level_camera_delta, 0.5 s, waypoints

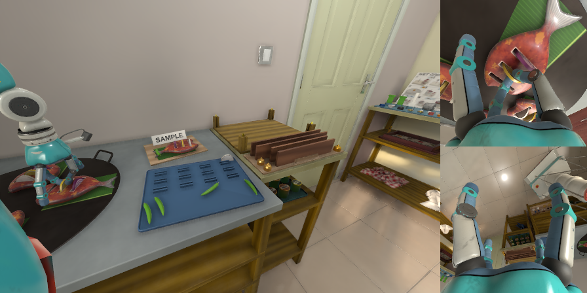R 435 -91 -163, 0 100 0, -77 0 64, 126, tips 0 -73 123, 72 0 123, 0 72 123, -72 0 123. L -433 293 360, 0 100 1, 98 0 18, 0, tips 0 6 122, 76 0 122, 0 -8 122, -75 0 122. Base. Head 40 27. Camera 332, 0 45 89, 100 0 0

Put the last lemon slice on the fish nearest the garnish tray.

R500500500i500500500 L503478501500499500510t500506501i500500500m500494501r500500500 B500500500
